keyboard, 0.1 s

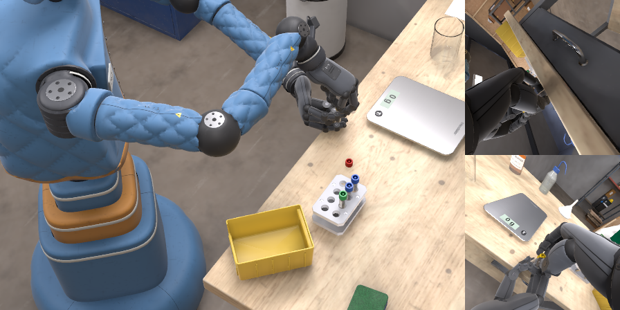R 150 1331 1190, 3 100 0, 86 -2 -50, 6, tips 17 35 122, 24 56 123, 6 58 123, -14 43 56. L 158 1385 1195, 93 1 -38, 38 -1 93, 0, tips 26 -48 120, 25 -60 123, 6 -33 89, -14 -62 122. Camera 1409, -6 78 62, 100 7 0

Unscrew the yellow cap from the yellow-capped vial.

R> r2 x6 L> f2
